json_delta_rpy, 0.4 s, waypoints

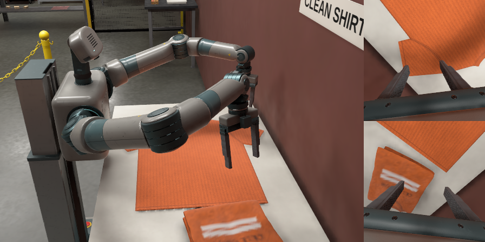R 612 -330 1029, 11 -20 -97, 89 46 1, 108. L 731 204 954, 0 0 -100, -87 49 0, 82. Base. Camera 333 -1327 1733, 7 87 -48, 100 -8 -1

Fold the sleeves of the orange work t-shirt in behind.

{"right": {"position": {"x": 35.7, "y": 17.7, "z": -47.1}, "rotation": {"roll": 3.9, "pitch": 1.5, "yaw": -9.0}, "grip": 0.69}, "left": {"position": {"x": 25.8, "y": 0.5, "z": -19.4}, "rotation": {"roll": 0.5, "pitch": -0.3, "yaw": 9.1}, "grip": 0.58}, "base": {"forward": 0.1, "left": -0.1, "turn_left": 0.0}}
